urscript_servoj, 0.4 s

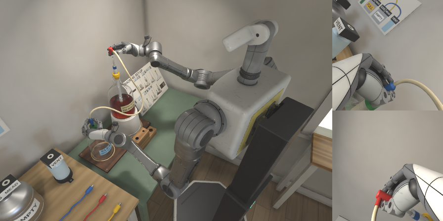R joints 54 11 -33 94 28 -36 107, 737 157 614, 5 100 0, 100 -5 -2, 16, tips 16 33 134, 25 65 136, 7 66 135, -11 77 132. L joints 1 6 6 97 -54 -20 147, 653 403 317, 97 -24 -5, -24 -97 0, 15, tips 16 -33 133, 25 -64 135, 7 -64 136, -11 -92 133. Torso joints 831. Base. Camera -186 598 1107, 54 -49 -69, -67 -74 0
servoj([0.9368, 0.1983, -0.5757, 1.6392, 0.4920, -0.6254, 1.8730]) # right
rq_move(216) # right
set_thumb([0.016, 0.033, 0.134]) # right
set_index([0.025, 0.065, 0.136]) # right
set_middle([0.007, 0.066, 0.135]) # right
set_ring([-0.011, 0.077, 0.132]) # right
servoj([0.0133, 0.0966, 0.1128, 1.6982, -0.9402, -0.3539, 2.5597]) # left
rq_move(218) # left
set_thumb([0.016, -0.033, 0.133]) # left
set_index([0.025, -0.064, 0.135]) # left
set_middle([0.007, -0.064, 0.136]) # left
set_ring([-0.011, -0.092, 0.133]) # left
set_torso([0.831])
set_base([0.000, 0.000, 0.0000])

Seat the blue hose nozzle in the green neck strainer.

rq_move(252) # right
set_thumb([0.020, 0.055, 0.127]) # right
set_index([0.023, 0.052, 0.132]) # right
set_middle([0.006, 0.058, 0.132]) # right
servoj([0.0171, 0.0745, 0.1348, 1.6770, -0.9658, -0.3232, 2.5665]) # left
rq_move(254) # left
set_thumb([0.018, -0.046, 0.130]) # left
set_index([0.023, -0.056, 0.133]) # left
set_middle([0.006, -0.060, 0.134]) # left
set_base([0.000, 0.000, 0.0003])
